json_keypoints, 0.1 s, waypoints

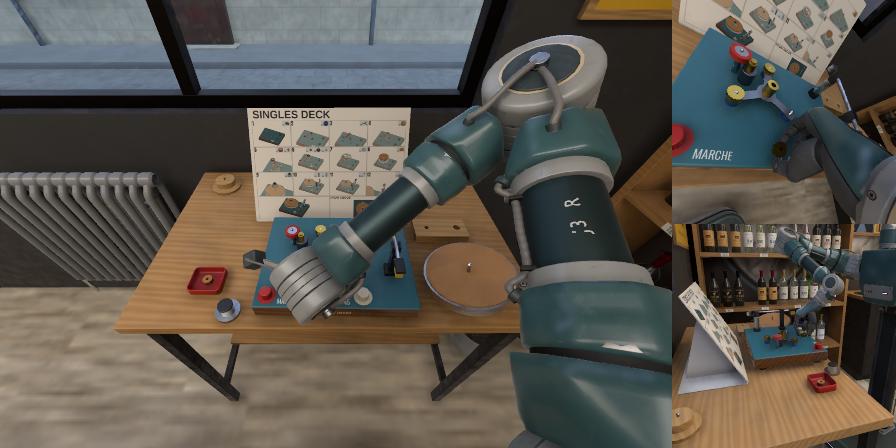R 400 -91 865, 0 -1 -100, 78 -63 0, 15, tips 16 26 124, 15 68 125, 7 44 74, -10 40 66, -22 39 59. Base. Camera 131 -24 1344, 68 -18 -71, -26 -97 0
{"arm": {"points": [400.0, -90.1, 984.9, 386.0, -80.0, 864.9, 413.1, -101.8, 864.9], "thumb": [15.6, 26.3, 124.2], "index": [15.3, 68.2, 125.3], "middle": [6.6, 43.9, 74.0], "ring": [-9.9, 40.3, 65.7], "little": [-21.6, 39.3, 59.3]}, "base": [0.0, 0.0, 0.000]}

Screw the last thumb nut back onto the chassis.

{"arm": {"points": [400.0, -90.2, 985.1, 388.0, -81.7, 865.1, 410.9, -100.2, 865.1], "thumb": [15.6, 30.2, 124.2], "index": [15.3, 63.7, 125.3], "middle": [5.8, 43.4, 72.6], "ring": [-9.9, 40.2, 65.5], "little": [-21.4, 39.3, 59.4]}, "base": [-0.1, -0.1, 0.000]}
